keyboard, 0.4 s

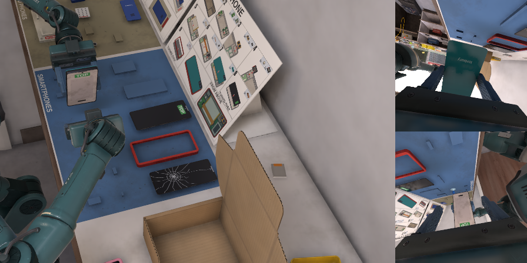R -176 976 875, -28 61 74, -94 -1 -35, 92. L -217 998 1017, 31 30 -90, 94 2 34, 75. Base. Camera 1151, 6 75 66, 100 -8 0

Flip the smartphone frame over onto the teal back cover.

R> a13 r25 w63 i24 j9 L> d3 r19 w3 k14 q1 l5 x6
